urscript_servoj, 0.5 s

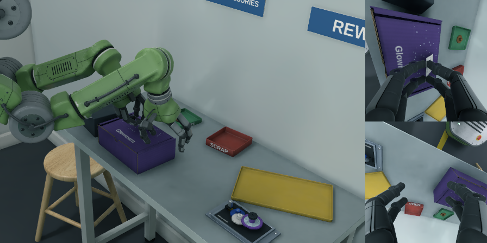R joints 22 -35 69 82 142 131 -2, 440 -299 951, 26 7 -96, -43 90 -4, 86, tips 18 -51 146, 18 51 147, -18 51 146, -18 -51 147. L joints -48 -1 36 78 122 116 5, 477 -111 924, 45 1 -89, 89 1 45, 0, tips 18 7 146, 18 -7 146, -18 -7 146, -18 7 146. Torso joints 760. Base. Camera -229 -1085 1581, 59 64 -48, 75 -66 5
servoj([0.3841, -0.6097, 1.2094, 1.4328, 2.4826, 2.2821, -0.0308]) # right
rq_move(81) # right
set_thumb([0.018, -0.051, 0.146]) # right
set_index([0.018, 0.051, 0.147]) # right
set_middle([-0.018, 0.051, 0.146]) # right
set_ring([-0.018, -0.051, 0.147]) # right
servoj([-0.8302, -0.0127, 0.6258, 1.3639, 2.1225, 2.0182, 0.0823]) # left
rq_move(255) # left
set_thumb([0.018, 0.007, 0.146]) # left
set_index([0.018, -0.007, 0.146]) # left
set_middle([-0.018, -0.007, 0.146]) # left
set_ring([-0.018, 0.007, 0.146]) # left
set_torso([0.760])
set_base([0.000, 0.000, 0.0000])

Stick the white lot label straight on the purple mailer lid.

servoj([0.3848, -0.6103, 1.2098, 1.4331, 2.4828, 2.2828, -0.0318]) # right
rq_move(82) # right
set_thumb([0.019, -0.051, 0.146]) # right
set_index([0.018, 0.050, 0.147]) # right
servoj([-0.7855, 0.0381, 0.6309, 1.2882, 2.1737, 2.1105, 0.0074]) # left
rq_move(254) # left
set_thumb([0.019, 0.004, 0.145]) # left
set_index([0.018, -0.003, 0.144]) # left
set_middle([-0.018, -0.003, 0.144]) # left
set_ring([-0.018, 0.003, 0.144]) # left
set_base([0.000, 0.000, 0.0001])
